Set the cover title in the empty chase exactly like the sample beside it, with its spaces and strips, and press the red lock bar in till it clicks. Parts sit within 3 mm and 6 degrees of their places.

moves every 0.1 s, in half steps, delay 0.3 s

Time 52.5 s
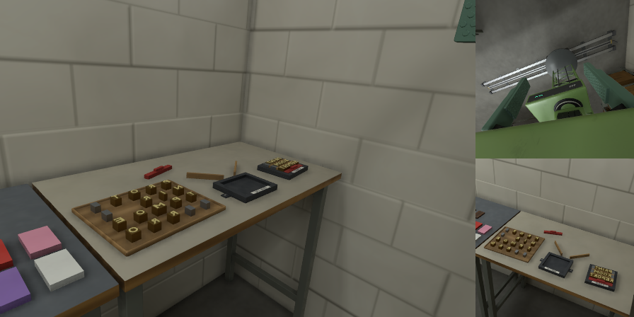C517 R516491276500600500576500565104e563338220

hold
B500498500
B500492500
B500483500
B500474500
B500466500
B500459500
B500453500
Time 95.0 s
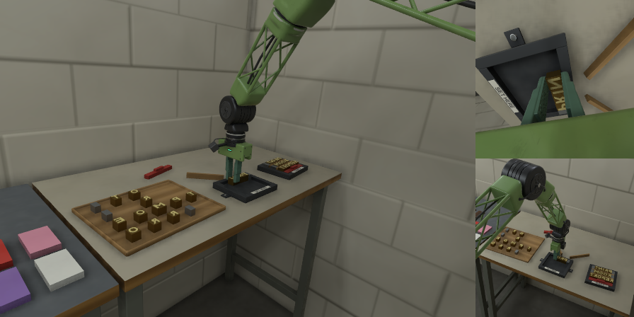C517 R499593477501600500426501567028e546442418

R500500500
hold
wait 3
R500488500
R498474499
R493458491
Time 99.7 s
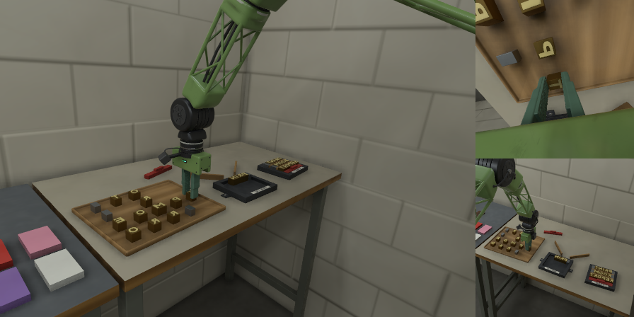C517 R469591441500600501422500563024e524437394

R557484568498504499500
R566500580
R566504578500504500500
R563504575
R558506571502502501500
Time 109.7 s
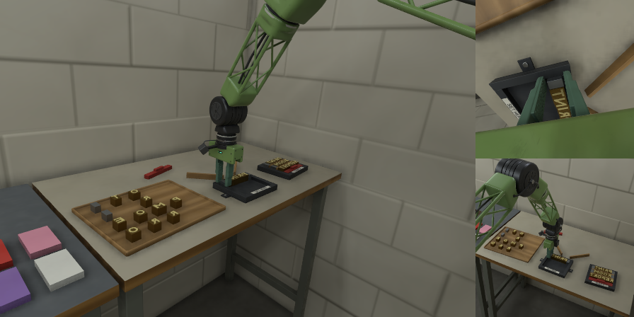C517 R492593469500600500426500567028e540441413

R501494498
R500488500
R500476500500506500500
R499470502500516500500
R493468508500526500500
R485472518500532500496
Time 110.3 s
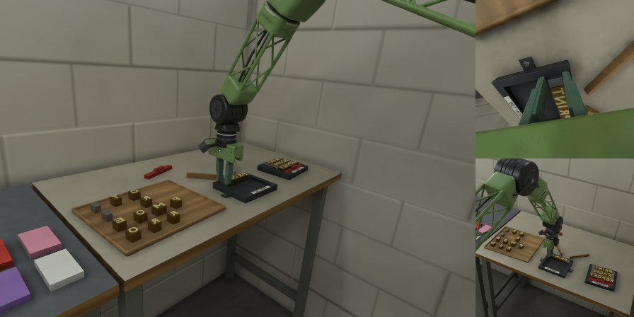C517 R492590469500600500427500569028e541439412

R476484528500534500500
R468494538500536500500
R464506543500536500500
R463512546500536500500
R463514546500534500500
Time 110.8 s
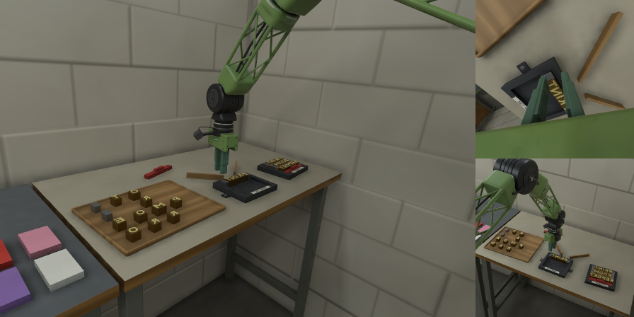C517 R487584475500600500451500587024e541440413

R464514543500534500500
R469510536502536501500
R476508528502534501500
R483506519499526502500
R492506512499520502500
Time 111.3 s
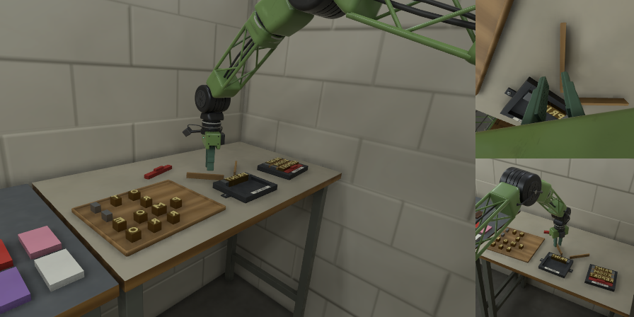C517 R477588487501600500483500599024e537455417

hold
R497498501
hold
hold
hold
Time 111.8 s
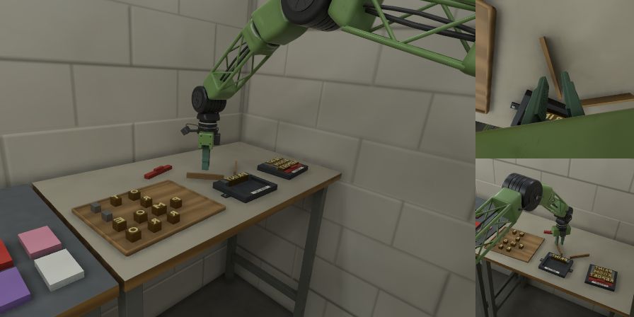C517 R475588490500600500499500600024e536459418

hold
hold
R501514496
R502528494
R500534494
R499530496
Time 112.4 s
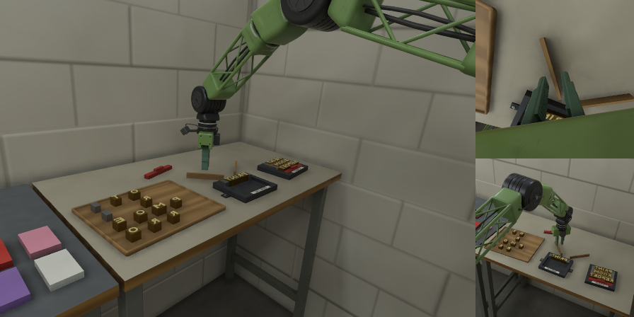C517 R475589490500600500498500600024e536459418

R501520498
R500510500
hold
R500500500500502500476
hold
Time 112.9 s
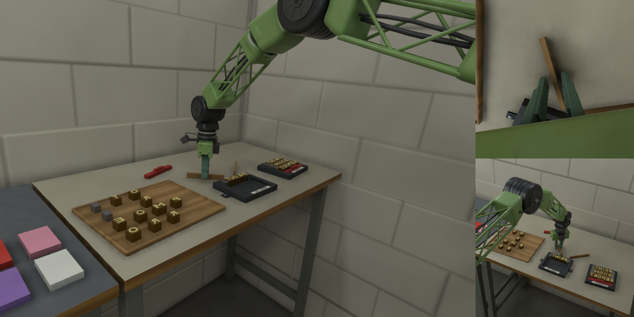C517 R475596489500600500498500600024e535463419

hold
hold
hold
hold
hold
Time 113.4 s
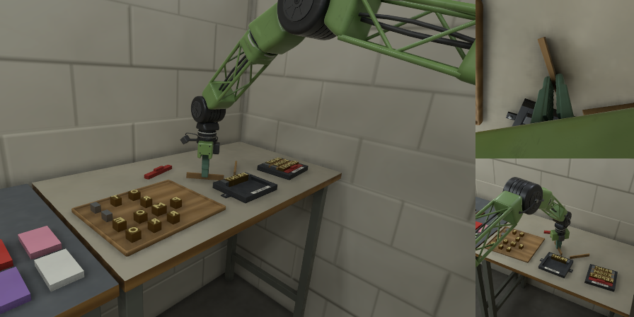C517 R475596489500600500499500600007e535463419

hold
R500494500
R500486500
R500472500
R500460500500498500500
R505456498501492498500
R512460496501484498500
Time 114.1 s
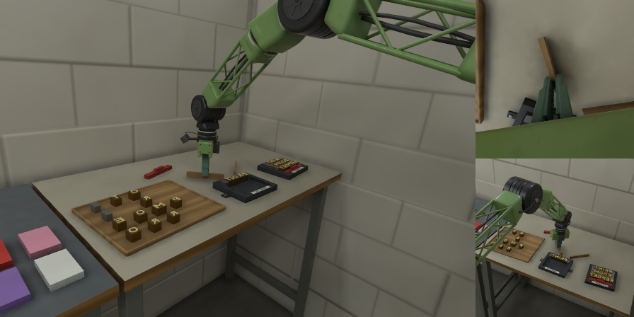C517 R475595489500600500499500600007e535462419

R525472490500474500500
R542484483498468499500
R554494478498466499500
R561500477500466500500
R564502475500466500500
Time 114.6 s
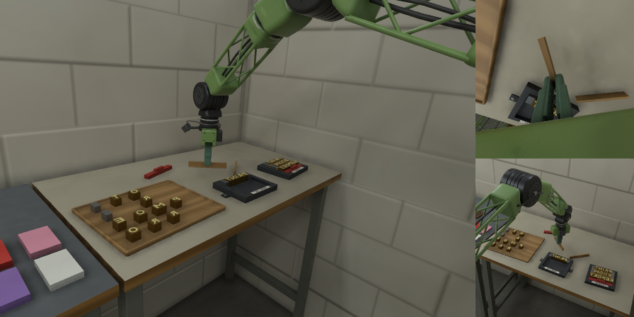C517 R479584487500600500483500599007e539450417

R564504473500464500500
R562504475500464500500
R562502475498466499500
R553502480498466499500
R544502483501466498500
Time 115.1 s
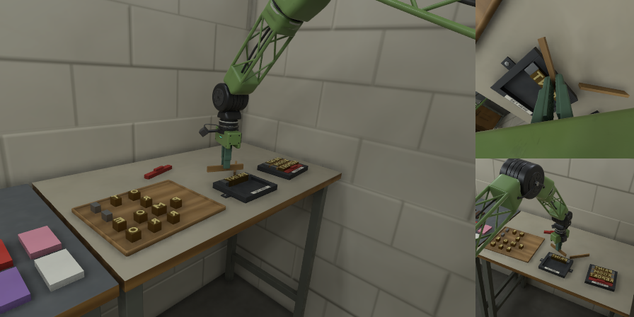C517 R496585480500600500451500587007e547438416

R528504486501472498500
R515500493500480500500
R507500498
R503500499500498500500
R500500500
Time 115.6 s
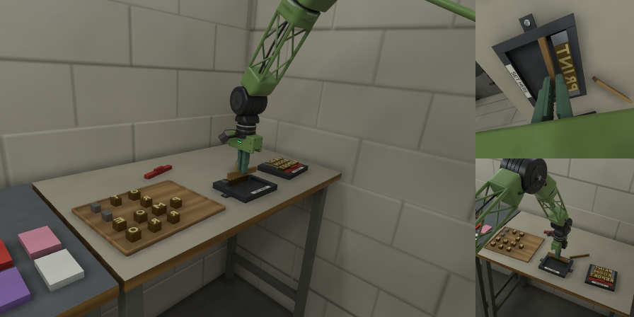C517 R508585475500600500428500569007e552432417

hold
hold
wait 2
R498510499499500502500
R499518497497500503500
R499524497496500505500
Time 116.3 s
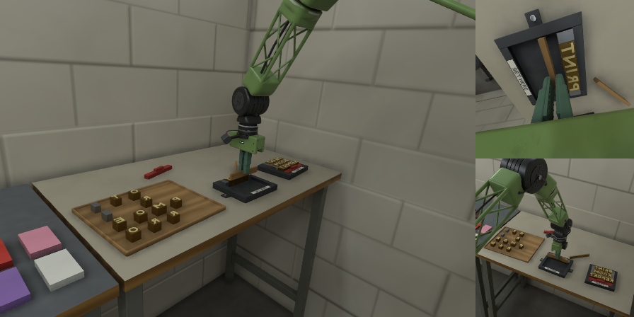C517 R508585475500600500426500567007e552432417

R498522499496500505500
R500516500496500505500
R502512501497500503500
R504506501497500501500
R503504503
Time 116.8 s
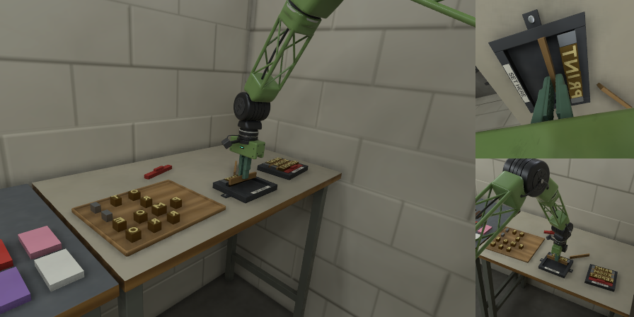C517 R508591475496600497426499567007e552436419

R501506503503500497500
R500508500506500494500
R500510500506500494500
R500510500
R500508500503500499500
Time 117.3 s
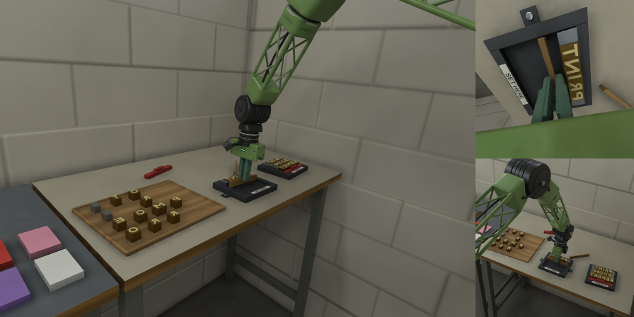C517 R508593475498600498426500567007e551438420

R500504500501500498510
R500500500500500500506
R498500499
hold
hold
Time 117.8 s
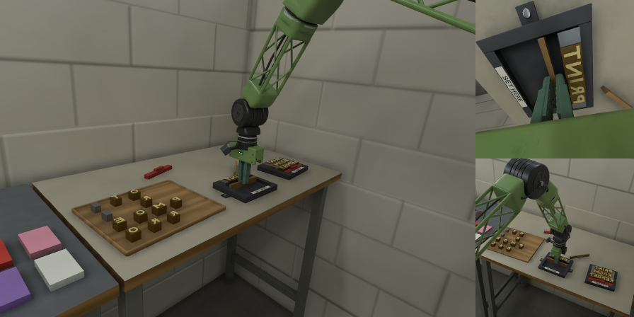C517 R508594475500600500426500567017e550439419

hold
hold
hold
hold
hold
